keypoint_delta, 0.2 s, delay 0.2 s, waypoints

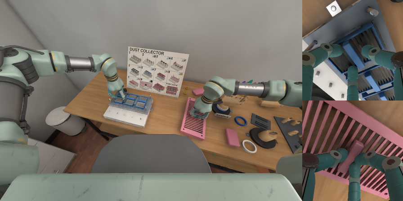R 278 544 313, 0 100 0, -38 0 -93, 9, tips 0 -16 145, 6 8 143, -7 8 142. L -207 507 434, 1 100 2, 27 -2 96, 35, tips 0 24 147, 22 -13 147, -23 -13 147. Base. Head 0 52. Camera 591, 0 79 61, 100 0 0

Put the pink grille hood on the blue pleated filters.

R499495500503499506498499494t500527483i479483481m520483482 L500503499502500504499500496t500500500i501500501m500499500 B501500500
